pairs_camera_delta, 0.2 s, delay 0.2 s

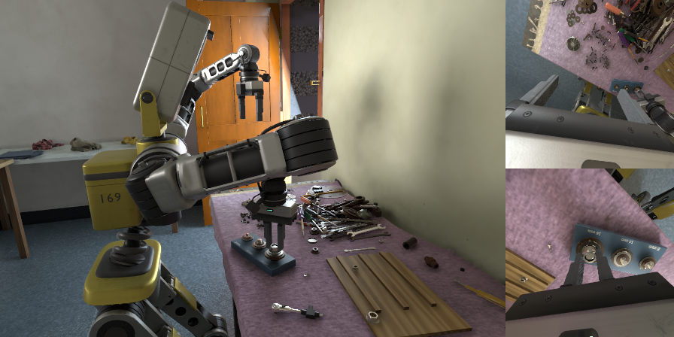R 59 202 832, 4 97 25, -89 -8 45, 23. L -8 -184 1101, 3 97 25, 50 20 -84, 110. Base. Camera 472, -4 -97 -25

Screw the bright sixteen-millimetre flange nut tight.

R: position x=+0 y=+0 z=-1 rotation rx=+1.8 ry=+48.1 rz=+12.5 grip=-23 | L: position x=+0 y=+0 z=-1 | base forward=+0 left=+0 turn_left=+0.0
